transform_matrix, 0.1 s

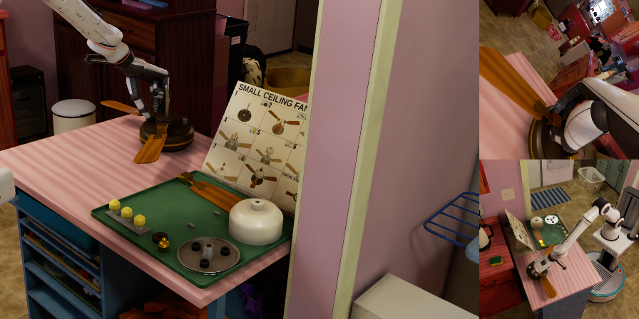R 765 -134 89, -5 -29 -96, 97 -22 2, 25, tips 21 46 175, 33 92 178, 8 92 177, -15 61 80, -31 59 72. Base. Camera -763 -1047 765, 84 33 -42, 39 -92 6
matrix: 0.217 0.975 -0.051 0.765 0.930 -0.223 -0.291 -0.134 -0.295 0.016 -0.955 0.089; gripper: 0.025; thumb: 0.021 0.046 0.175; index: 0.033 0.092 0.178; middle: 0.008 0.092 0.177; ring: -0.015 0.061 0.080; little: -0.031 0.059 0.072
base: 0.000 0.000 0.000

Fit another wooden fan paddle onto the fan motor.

matrix: 0.168 0.985 -0.037 0.756 0.940 -0.171 -0.293 -0.127 -0.295 0.015 -0.955 0.088; gripper: 0.010; thumb: 0.024 0.079 0.162; index: 0.031 0.074 0.172; middle: 0.008 0.075 0.170; ring: -0.015 0.061 0.079
